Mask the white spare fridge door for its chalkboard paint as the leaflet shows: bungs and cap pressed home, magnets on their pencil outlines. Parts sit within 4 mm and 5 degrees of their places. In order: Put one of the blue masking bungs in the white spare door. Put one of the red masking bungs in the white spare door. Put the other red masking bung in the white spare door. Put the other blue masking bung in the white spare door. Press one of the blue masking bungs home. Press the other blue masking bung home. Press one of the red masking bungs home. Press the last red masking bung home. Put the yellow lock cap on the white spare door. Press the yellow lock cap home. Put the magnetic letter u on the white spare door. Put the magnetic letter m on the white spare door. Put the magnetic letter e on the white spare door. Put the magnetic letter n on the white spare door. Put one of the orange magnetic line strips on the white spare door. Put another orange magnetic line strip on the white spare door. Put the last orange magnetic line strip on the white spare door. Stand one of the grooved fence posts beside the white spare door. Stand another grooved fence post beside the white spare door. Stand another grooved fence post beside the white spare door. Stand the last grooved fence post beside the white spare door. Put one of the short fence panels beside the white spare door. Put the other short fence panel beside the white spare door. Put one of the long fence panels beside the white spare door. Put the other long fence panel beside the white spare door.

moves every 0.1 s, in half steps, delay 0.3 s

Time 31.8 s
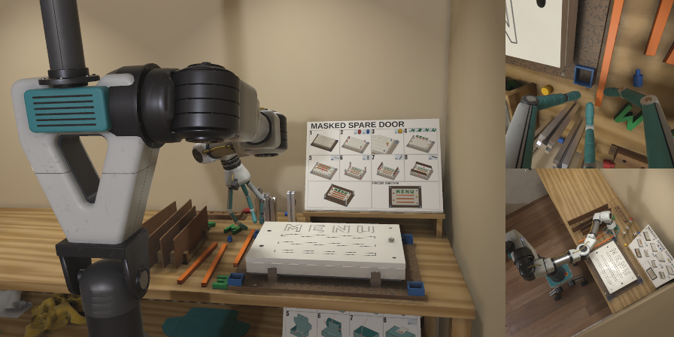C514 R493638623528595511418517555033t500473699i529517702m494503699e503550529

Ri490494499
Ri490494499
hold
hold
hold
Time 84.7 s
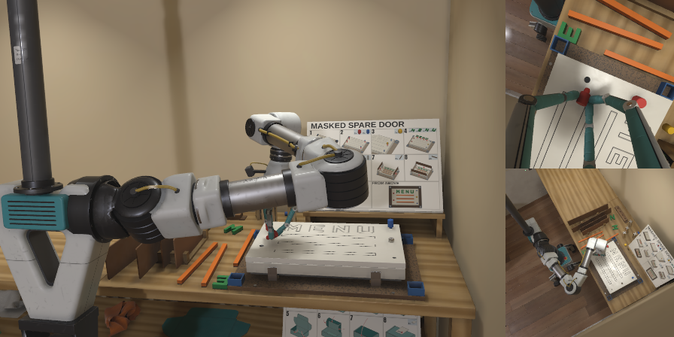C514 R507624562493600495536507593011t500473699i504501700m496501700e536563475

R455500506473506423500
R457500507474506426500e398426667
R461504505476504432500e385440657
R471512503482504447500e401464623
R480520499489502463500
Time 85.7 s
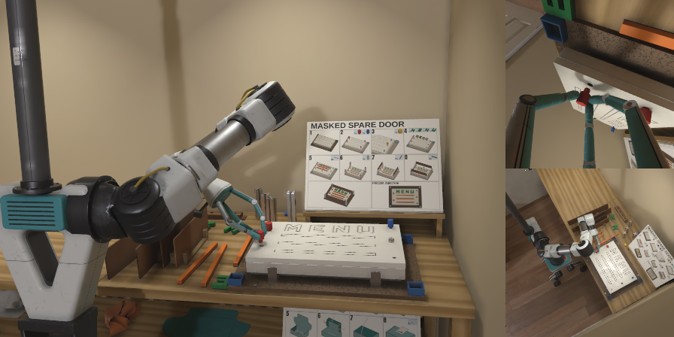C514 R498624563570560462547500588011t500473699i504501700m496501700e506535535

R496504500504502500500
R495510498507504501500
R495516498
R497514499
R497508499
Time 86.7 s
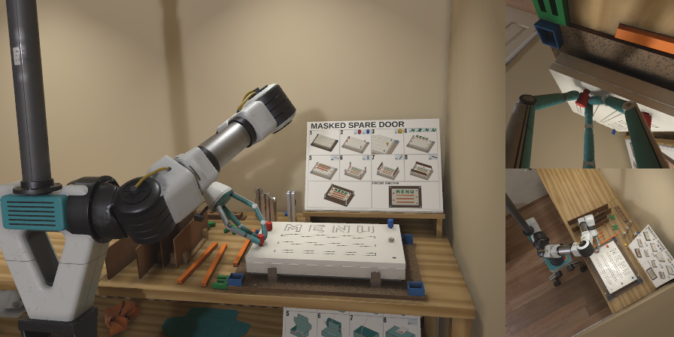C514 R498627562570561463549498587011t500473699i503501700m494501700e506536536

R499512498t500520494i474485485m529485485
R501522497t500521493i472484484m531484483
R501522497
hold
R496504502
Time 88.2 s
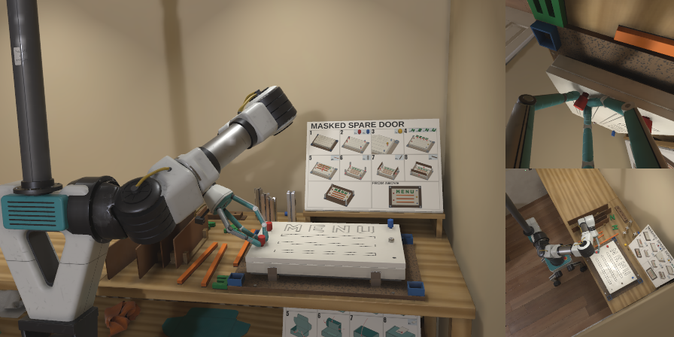C514 R499629562570561463549497587011t500474698i499500698m492500701e507537537

Rt500500501i504502501
Rt500503500i504502502
Ri505502502
Ri506502503
Rt500501500i507502503
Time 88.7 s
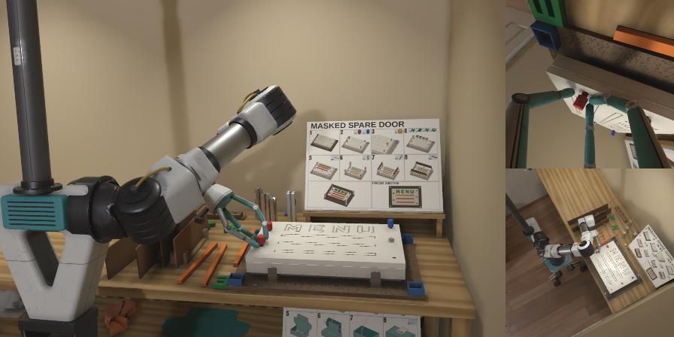C514 R498629563570561463549497587021t500465699i505503699m492505700e507537537

hold
Ri508502502
Ri509502502
Ri509502501
hold
R498498501
R497494503i509502502
R490476506i509502503
R479454513i507502503e475462502
R474430526501498502500i501501502e462436496
R474416543502496506500t500499501i494499499
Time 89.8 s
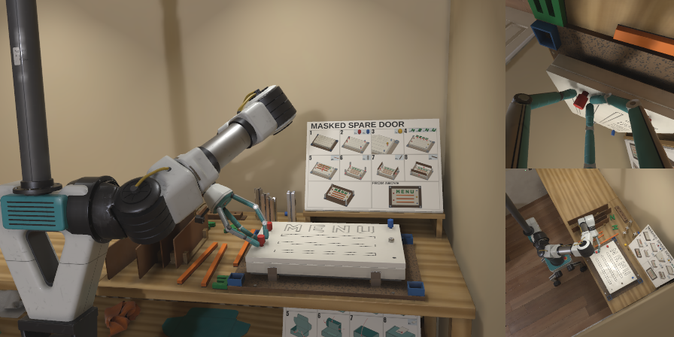C514 R499628563570561463549497587021t500467698i507503699m492505700e507537537

R485420564504494509500i493498498
R502434584505492513500t500498501
R520450602507488517500i497499499
R534460614509486518500e503508503
R540466620510484520500
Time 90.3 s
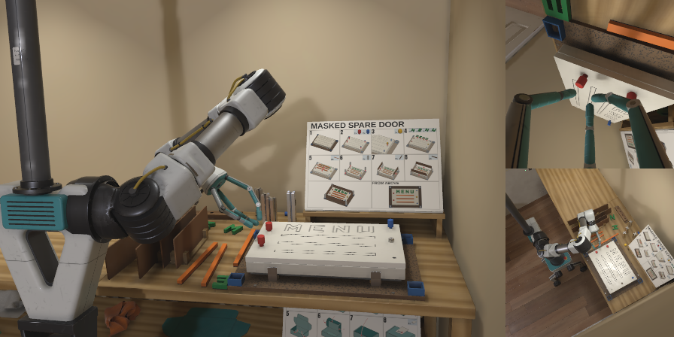C514 R494615570569564465547498588022t500466699i508504701m492505700e500527536

R542470623512482519500
R542470623511482517500
R543472621511482517500e492520523
R541470621513482516500e485518528
R541470621513480516500e484522530
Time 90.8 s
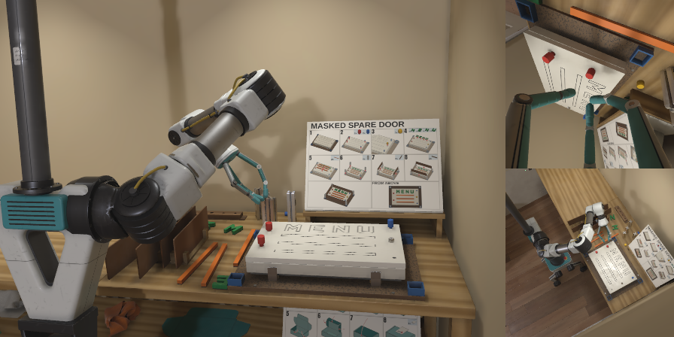C514 R502607598561576477537498593021t500465699i506503700m492505700e501529537

R539472616513480516500e486532534
R538476608512482514500e483536537
R531480587511486511500
R522484564509490507500
R510488535
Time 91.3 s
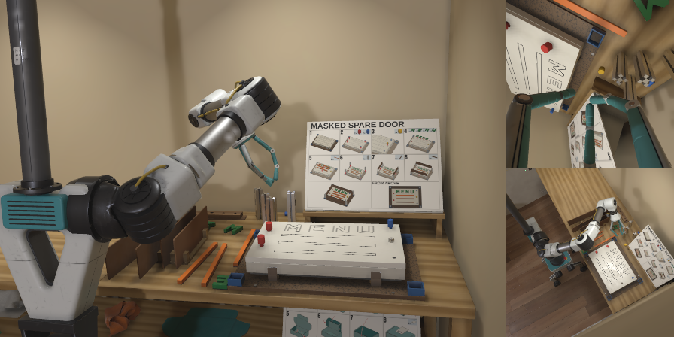C514 R511602626552585491525495597021t500465699i506503700m492505700e497534544

hold
R499496503502498499500
hold
hold
R497500497
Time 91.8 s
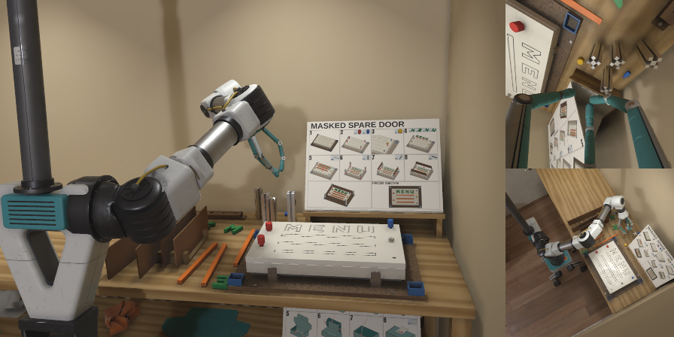C514 R515600638548588497520492598021t500465699i506503700m492505700e494536548

R494512500e519558514
R494532502498500501500e538622523
R499554503e546672533
R504560500e540682533
R502546495e528654527
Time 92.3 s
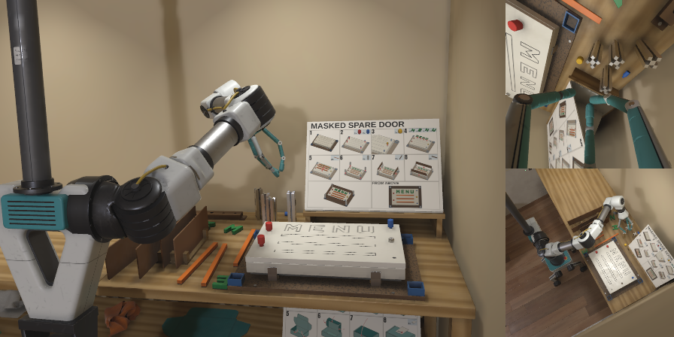C514 R514600638549587498520491598021t500465699i506503700m492505700e495538548

R501522491e518596517
R499502492501500497500e509540505
R496494495501500497500
hold
hold
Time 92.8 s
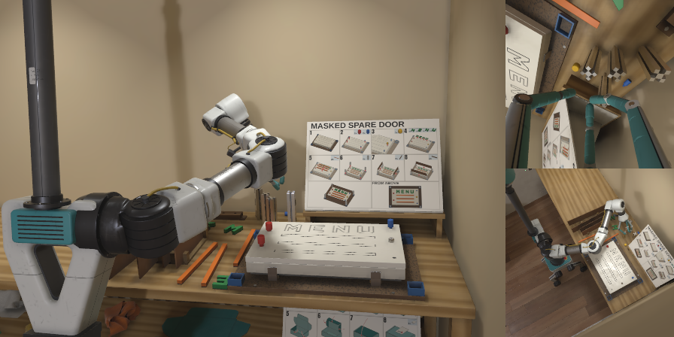C514 R515612638548588497520492598021t500465699i506503700m492505700e504571553

R497502499
hold
Rt500504500m502499500
hold
Rm502499500
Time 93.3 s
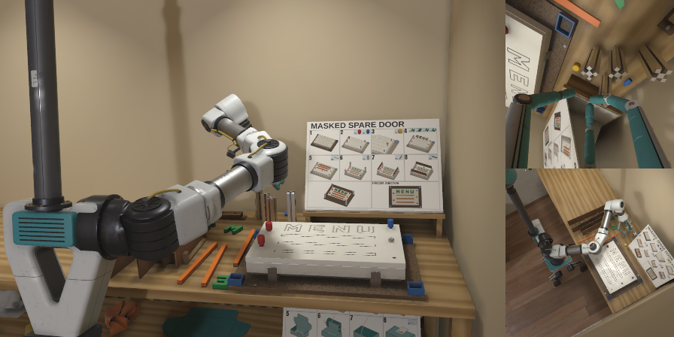C514 R515611638548587498520492598021t500465699i506503700m492505700e504572553

hold
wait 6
R501502519504498505500e492494506
R506504541508496510500e485486511
R511508565512492514500e475488519
R513512579516490517500e468496528
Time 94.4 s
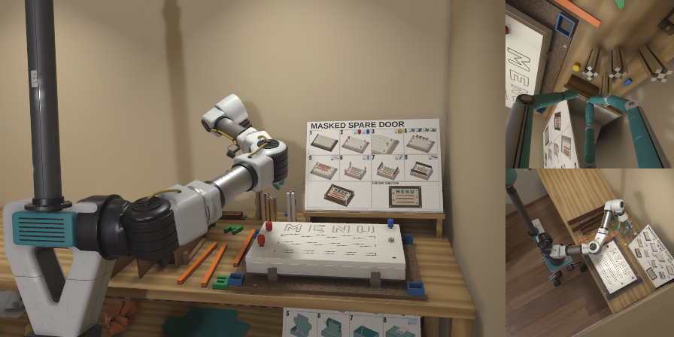C514 R515611638548587498520492598018t500468699i506503700m494504700e504571553

R517512588518488518500
R517514588518488518500
R514524581518488517500
R511534569516490513500
R508546551512492508500
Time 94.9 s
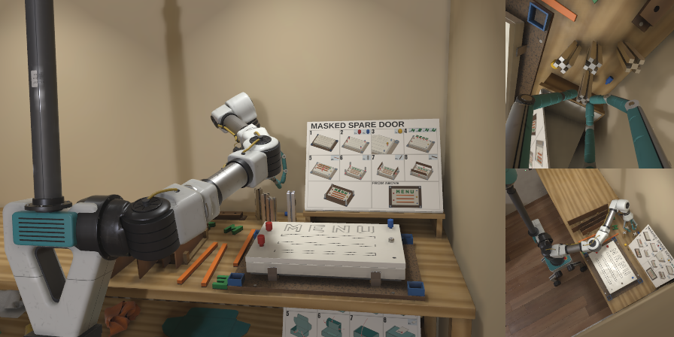C514 R517614652539592507516485598018t500468699i506503700m494504700e499569557

R504552535510494503500
R502554525
R499554518506496500500
R500554515506498498500
R501554513504498498500
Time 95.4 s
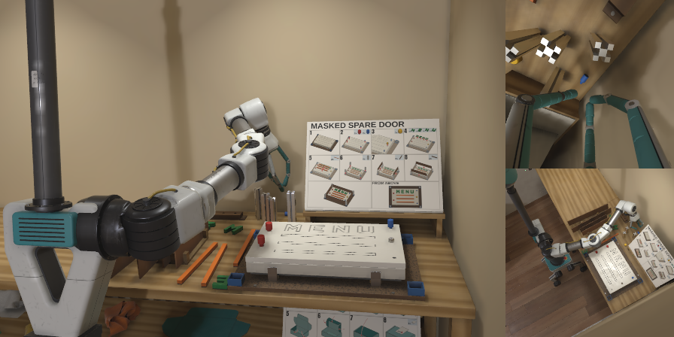C514 R519622667529594519511477597018t500468699i506503700m494504700e492574563

R502550506500496494500
R506546498494494492500
R508538488489494489500
R510530483487496490500
R505516485490498491500
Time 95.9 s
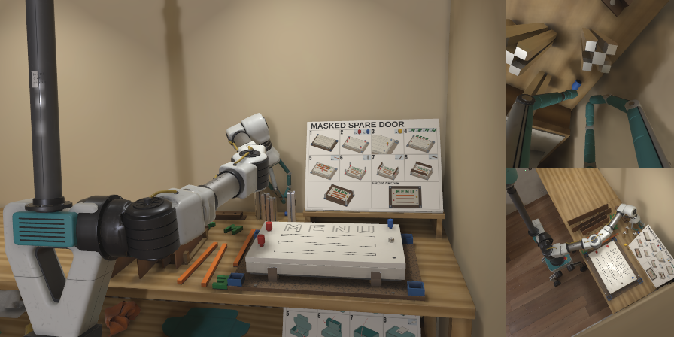C514 R520635672530593522509475596018t500468699i506503700m494504700e492581564

hold
R497498493
hold
hold
R497512497
